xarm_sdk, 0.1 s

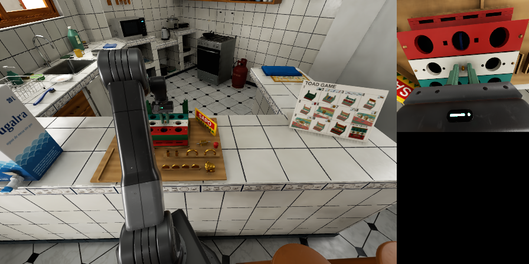R 615 -261 109, -1 0 -100, 51 86 0, 20. Base. Head -32 42. Camera -96 -45 675, 63 -39 -67, -53 -85 0
arm.set_servo_cartesian([615.0, -261.3, 108.7, -180.0, -0.6, 149.4])
arm.set_gripper_position(153)
base.move(0.0, 0.0, 0.0)
head.move(-31.8, 42.1)

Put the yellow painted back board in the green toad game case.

arm.set_servo_cartesian([610.8, -270.5, 131.6, -180.0, -0.3, 150.1])
arm.set_gripper_position(215)
base.move(0.1, 0.0, 0.0)
